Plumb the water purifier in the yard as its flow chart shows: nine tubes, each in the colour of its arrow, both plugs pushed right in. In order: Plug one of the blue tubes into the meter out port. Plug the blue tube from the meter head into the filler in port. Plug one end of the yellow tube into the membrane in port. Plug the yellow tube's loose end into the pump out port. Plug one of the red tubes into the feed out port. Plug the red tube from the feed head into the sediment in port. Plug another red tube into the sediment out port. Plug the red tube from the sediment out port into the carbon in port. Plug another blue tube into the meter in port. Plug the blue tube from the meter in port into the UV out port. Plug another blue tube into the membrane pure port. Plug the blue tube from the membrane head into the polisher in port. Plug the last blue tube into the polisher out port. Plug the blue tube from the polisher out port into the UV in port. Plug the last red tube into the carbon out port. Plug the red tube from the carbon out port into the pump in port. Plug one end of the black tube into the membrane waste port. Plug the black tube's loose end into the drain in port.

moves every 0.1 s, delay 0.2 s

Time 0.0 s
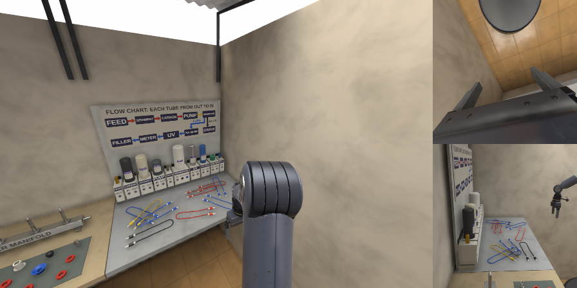C521 R525658369500600500409500459110e523545305 E476521

hold
B503501498
B511502493
B521504485
B532505478
B541506472
B549508467
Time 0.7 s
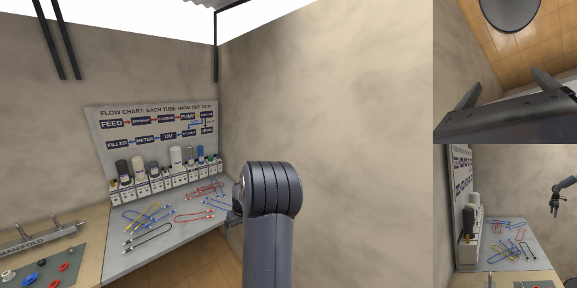C521 R525658370500600501409500459110e523545306 E476521

B555509462
R500500500 B561509459
B564509456
B565510455
B565510455
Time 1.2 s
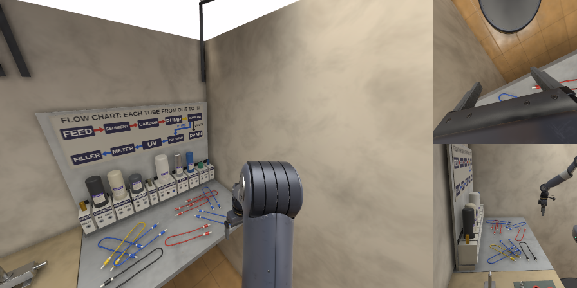C521 R525658369500600500409500459110e523545305 E476521

B563509457
B559508460
B553508464
B545507469
B537506474
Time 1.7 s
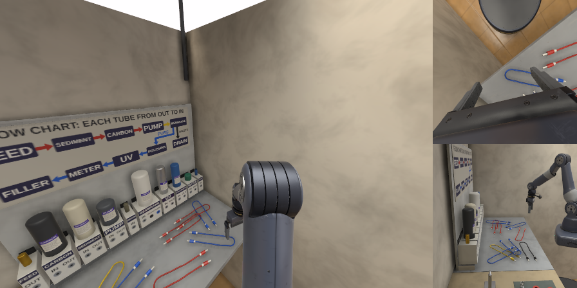C521 R525658369500600500409500459110e523545305 E476521

B527505481
B517503488
B507501495
hold
hold
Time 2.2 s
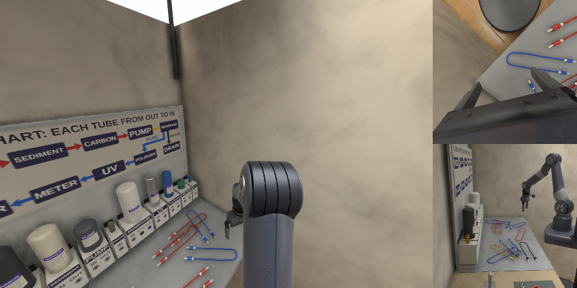C521 R525658369500600500409500459110e523545305 E476521

hold
hold
R500502499
R500508499e500509500
R501515500e500517499
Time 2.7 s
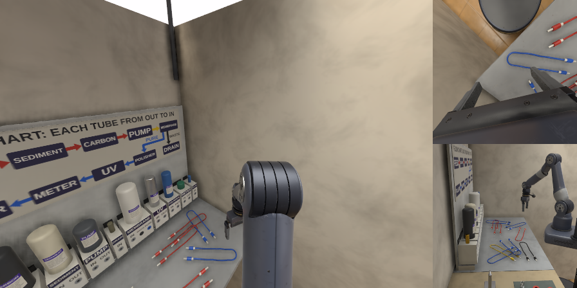C521 R525658369500600500409500459110e523545306 E476521

R501518500e500520499
R500515500e500516499
R500508499e500508499
hold
hold
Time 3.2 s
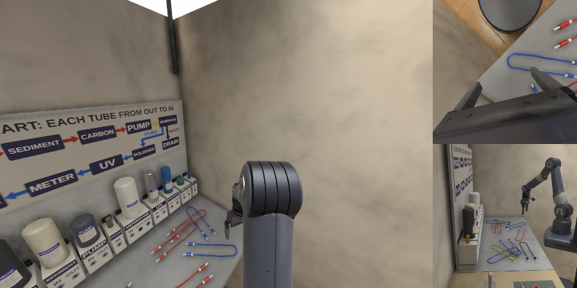C521 R525658369500600500409500459110e523545305 E476521

R500500500
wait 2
E513509
E540528
E575552
E605574
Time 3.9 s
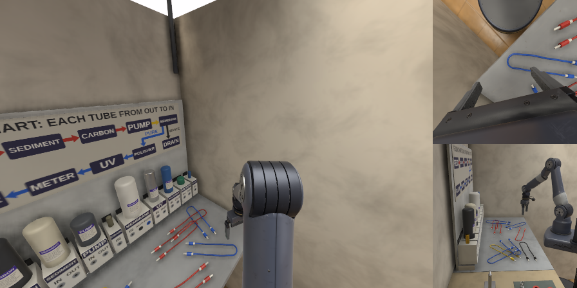C522 R529658369500600500408500461110e525544305 E477522

E623586
E625587
E611577
E582557
hold
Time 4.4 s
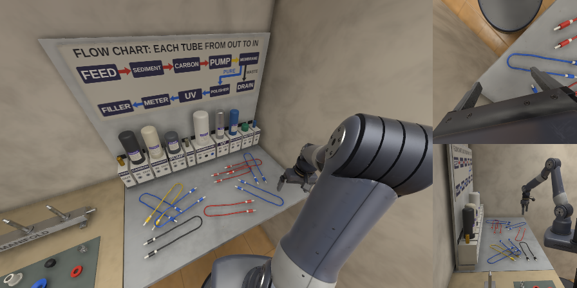C546 R601649332500600500402500518110e563535281 E510545

hold
hold
hold
hold
hold
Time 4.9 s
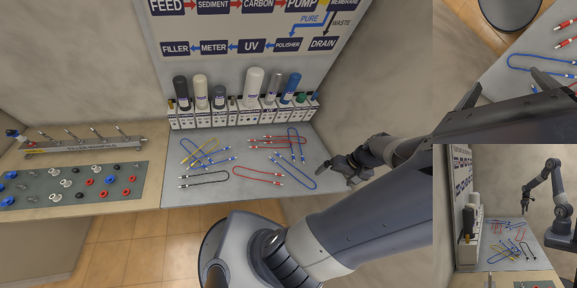C554 R621646309500600500408500539110e573532267 E523554

hold
R485499506502505499460
R468499514504510498460
R453500521505511497460
R445500525505511497460
R441500527504511498460
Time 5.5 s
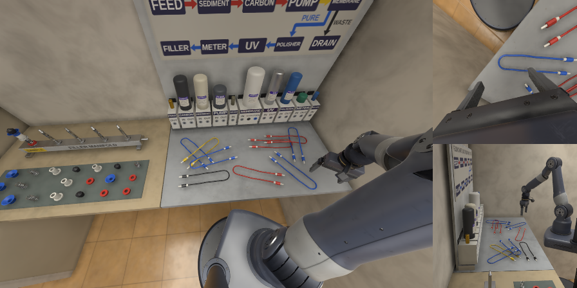C554 R609646315504600505413501549090e566530266 E523554

R440501527504511498460
R441501527504510498460
R441501527504510498467
R442501526504509498500
R442501527504509498500
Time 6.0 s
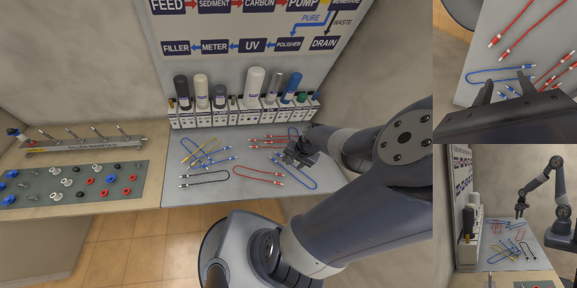C554 R577646329510599511425501566045e553528267 E523554

R442502527503509497500
R441503528503509497500
R440504528503510497500
R440505528503510497500
R441506528503510497500
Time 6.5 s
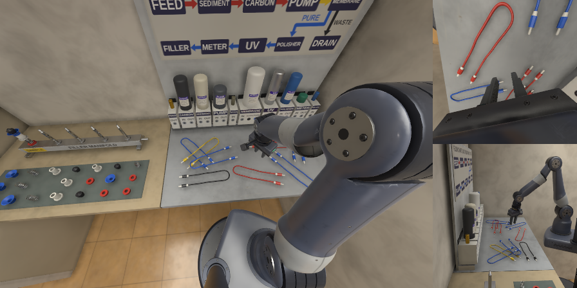C554 R544648344519597514438501578030e542532277 E523554

R443508527503511496500
R446515526504513495500
R452521524504513495500
R469525517503510497500
R487525508502506498500
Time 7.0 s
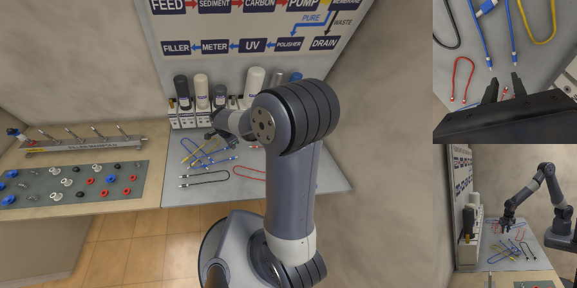C554 R514654359531594514457501590030e523544294 E523554

R498515503501503499500
R500504500
hold
hold
hold
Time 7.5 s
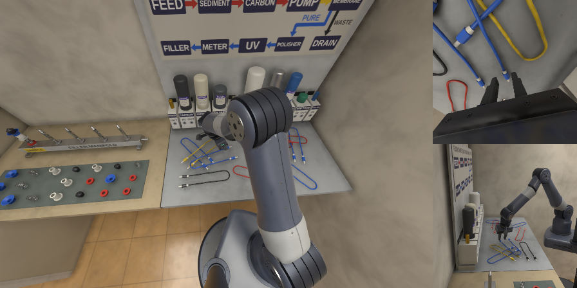C554 R510661361533593513463500593030e519549299 E523554

hold
hold
R502499499
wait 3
R504506502499499502500
R507512504498498504500
R507513503
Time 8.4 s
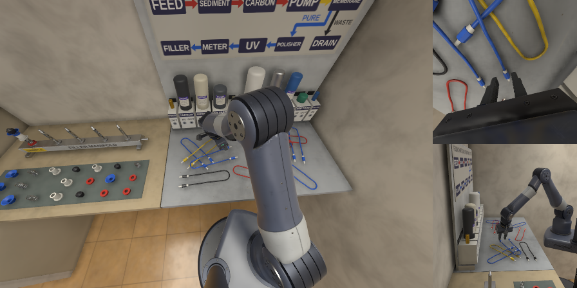C554 R511661361533593514462500593030e519549299 E523554

R505510501
R503509501
R503507501
R502504500
R501501499500500500470
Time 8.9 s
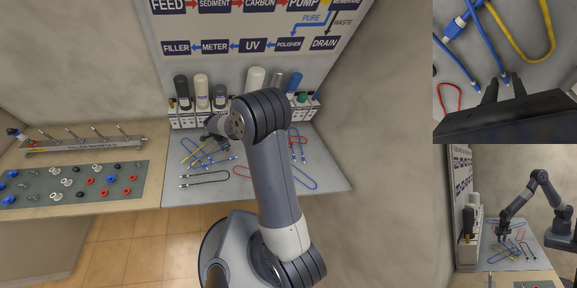C554 R513668363530595512461500592030e520552303 E523554

hold
R501499499
hold
hold
hold
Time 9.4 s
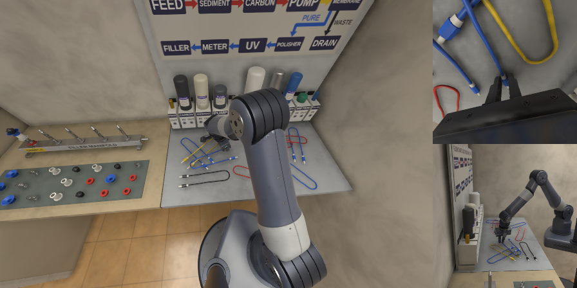C554 R514669363530595512461501592014e520552303 E523554

R500497499
R501486500
R505473501500498500500
R518461504500491500500
R532456508500485500500
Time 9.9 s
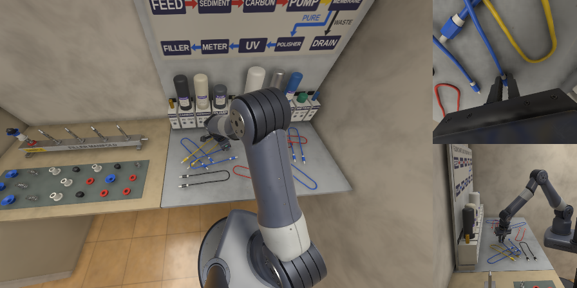C554 R514665363530595512460500592013e522549300 E523554

R546462512501483500500
R555474515501482500500
R560481517500482499500
R561486517500483499500
R561489517501484499500
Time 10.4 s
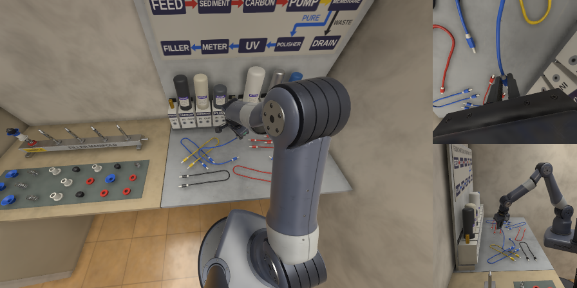C554 R536646370525595521436500576013e537539292 E523554

R562491516501484499500
R560492516501484500500
R560493517501485500500
R559495516501485499500
R559496516501484499500
